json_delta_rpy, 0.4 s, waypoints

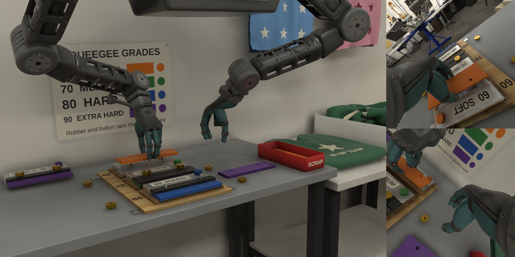R 203 -187 946, 0 0 -100, 99 10 0, 54, tips 15 12 125, 24 82 126, 7 82 126, -10 40 66. L 272 18 917, -1 0 -100, 100 -8 -1, 45, tips 15 -17 124, 24 -77 125, 6 -77 125, -10 -43 56. Base. Camera -773 578 1236, 80 -56 -21, -58 -82 -3

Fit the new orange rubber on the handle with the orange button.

{"right": {"position": {"x": 0.1, "y": -0.1, "z": 0.0}, "thumb": {"thumb_x": 0.7, "thumb_y": -0.4, "thumb_z": 0.0}, "index": {"index_x": 0.0, "index_y": 0.4, "index_z": 0.0}, "middle": {"middle_x": 0.0, "middle_y": 0.4, "middle_z": 0.1}, "ring": {"ring_x": 0.0, "ring_y": 0.0, "ring_z": -0.7}}, "left": {"position": {"x": 0.4, "y": -0.5, "z": -6.3}, "rotation": {"roll": 0.0, "pitch": 0.3, "yaw": 0.0}, "grip": 0.32, "thumb": {"thumb_x": 0.6, "thumb_y": -19.1, "thumb_z": -4.0}, "index": {"index_x": -1.7, "index_y": 9.3, "index_z": -1.7}, "middle": {"middle_x": -0.3, "middle_y": 9.4, "middle_z": -2.2}, "ring": {"ring_x": 0.0, "ring_y": 0.4, "ring_z": 0.4}}}
